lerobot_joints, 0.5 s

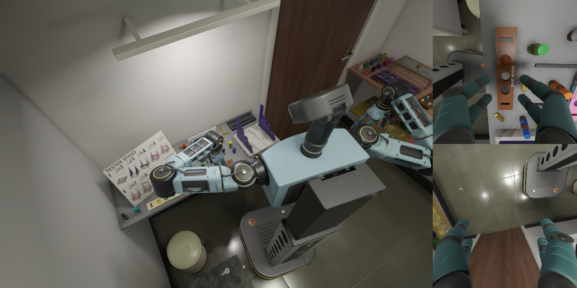R joints 108 133 -83 139 -83 112 97, 193 -452 215, 0 0 -100, 2 100 0, 112, tips 19 -66 131, 19 66 131, -19 66 131, -19 -66 131. L joints 104 81 -124 137 -103 75 68, 323 273 62, 0 0 -100, 98 20 0, 46, tips 19 31 131, 19 -31 131, -19 -30 131, -19 31 131. Torso joints 662. Base. Camera -263 374 1061, 58 -11 -81, -29 -95 -8
{"right_j1.pos": 107.8, "right_j2.pos": 133.3, "right_j3.pos": -83.3, "right_j4.pos": 138.9, "right_j5.pos": -82.8, "right_j6.pos": 111.9, "right_j7.pos": 97.2, "right_grip.pos": 100, "right_thumb_x.pos": 18.6, "right_thumb_y.pos": -65.9, "right_thumb_z.pos": 131.1, "right_index_x.pos": 18.6, "right_index_y.pos": 65.8, "right_index_z.pos": 131.2, "right_middle_x.pos": -18.6, "right_middle_y.pos": 65.7, "right_middle_z.pos": 131.2, "right_ring_x.pos": -18.6, "right_ring_y.pos": -65.8, "right_ring_z.pos": 131.2, "left_j1.pos": 104.3, "left_j2.pos": 80.6, "left_j3.pos": -123.7, "left_j4.pos": 136.5, "left_j5.pos": -102.9, "left_j6.pos": 75.1, "left_j7.pos": 68.4, "left_grip.pos": 41, "left_thumb_x.pos": 18.9, "left_thumb_y.pos": 31.2, "left_thumb_z.pos": 131.5, "left_index_x.pos": 18.6, "left_index_y.pos": -30.7, "left_index_z.pos": 131.3, "left_middle_x.pos": -18.6, "left_middle_y.pos": -30.5, "left_middle_z.pos": 131.0, "left_ring_x.pos": -18.6, "left_ring_y.pos": 31.1, "left_ring_z.pos": 131.3, "t1.pos": 661.9, "forward.pos": 0.0, "left.pos": 0.0, "turn_left.pos": 0.0}

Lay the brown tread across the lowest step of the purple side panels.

{"right_j1.pos": 107.8, "right_j2.pos": 133.3, "right_j3.pos": -83.3, "right_j4.pos": 138.9, "right_j5.pos": -82.8, "right_j6.pos": 111.9, "right_j7.pos": 97.2, "right_grip.pos": 100, "right_thumb_x.pos": 18.6, "right_thumb_y.pos": -65.8, "right_thumb_z.pos": 131.2, "right_index_x.pos": 18.6, "right_index_y.pos": 65.7, "right_index_z.pos": 131.2, "right_middle_x.pos": -18.6, "right_middle_y.pos": 65.7, "right_middle_z.pos": 131.2, "right_ring_x.pos": -18.6, "right_ring_y.pos": -65.7, "right_ring_z.pos": 131.2, "left_j1.pos": 98.0, "left_j2.pos": 77.7, "left_j3.pos": -125.8, "left_j4.pos": 133.0, "left_j5.pos": -108.4, "left_j6.pos": 68.4, "left_j7.pos": 69.7, "left_grip.pos": 41, "left_thumb_x.pos": 18.9, "left_thumb_y.pos": 31.4, "left_thumb_z.pos": 131.5, "left_index_x.pos": 18.6, "left_index_y.pos": -31.0, "left_index_z.pos": 131.5, "left_middle_x.pos": -18.6, "left_middle_y.pos": -31.4, "left_middle_z.pos": 130.9, "left_ring_x.pos": -18.6, "left_ring_y.pos": 31.3, "left_ring_z.pos": 131.3, "t1.pos": 661.8, "forward.pos": 0.0, "left.pos": -0.1, "turn_left.pos": 0.0}
